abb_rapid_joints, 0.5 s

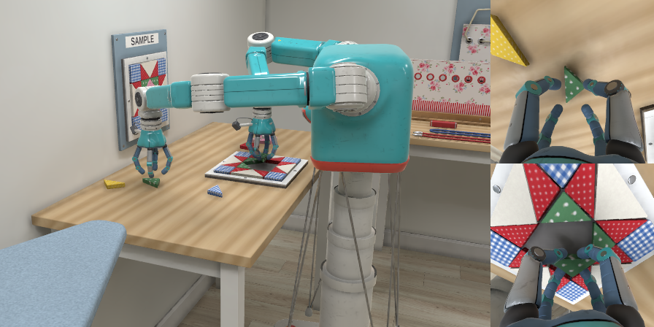R joints 91 39 -94 127 -97 71 29, 298 -95 46, -1 0 -100, -22 -97 0, 29, tips 0 -19 121, 19 0 121, 0 23 122, -23 0 122. L joints 87 24 -84 52 -86 79 -34, 586 118 44, 0 1 -100, 20 -98 -1, 48, tips 0 31 123, 31 0 123, 0 -31 123, -30 0 123. Torso joints 403. Base. Camera 45 1485 535, 18 -93 -31, -98 -19 1
T_ROB_R: MoveAbsJ [91.3,39.5,-93.7,127.3,-97.4,70.7,29.4], vmax, fine, tool0;
T_ROB_R: g_MoveTo 29.0;
T_ROB_R: Set_thumb [0.0,-19.1,121.2];
T_ROB_R: Set_index [19.1,0.0,121.4];
T_ROB_R: Set_middle [0.0,23.3,122.3];
T_ROB_R: Set_ring [-22.7,0.0,121.9];
T_ROB_L: MoveAbsJ [86.5,24.4,-84.0,52.0,-85.7,78.7,-34.4], vmax, fine, tool0;
T_ROB_L: g_MoveTo 48.0;
T_ROB_L: Set_thumb [0.0,30.6,123.0];
T_ROB_L: Set_index [30.5,0.0,122.9];
T_ROB_L: Set_middle [0.0,-30.8,123.3];
T_ROB_L: Set_ring [-30.1,0.0,122.9];
Set_torso [402.9];
Set_base [0.0,0.0,0.0];

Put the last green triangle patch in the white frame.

T_ROB_R: MoveAbsJ [91.3,38.5,-93.9,127.9,-97.9,70.7,28.0], vmax, fine, tool0;
T_ROB_R: g_MoveTo 13.7;
T_ROB_R: Set_thumb [-1.0,-4.7,114.3];
T_ROB_R: Set_index [-2.9,5.5,109.4];
T_ROB_R: Set_middle [-5.0,-10.7,100.2];
T_ROB_R: Set_ring [10.8,4.5,99.4];
T_ROB_L: MoveAbsJ [86.5,24.4,-84.0,52.1,-85.7,78.7,-34.4], vmax, fine, tool0;
T_ROB_L: g_MoveTo 48.3;
T_ROB_L: Set_thumb [0.0,31.1,123.0];
T_ROB_L: Set_index [30.4,0.0,123.0];
T_ROB_L: Set_middle [0.0,-31.2,122.7];
T_ROB_L: Set_ring [-30.6,0.0,122.9];
